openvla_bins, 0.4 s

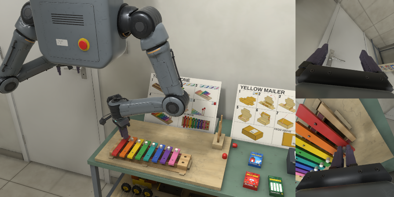R -119 189 1513, 17 82 54, -57 -36 74, 13. L -459 -159 1713, -9 57 82, -97 13 -20, 94. Base. Camera 944, -3 -89 -46

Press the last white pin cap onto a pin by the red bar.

128 137 132 128 128 128 0 128 128 128 128 128 128 255 128 128 128
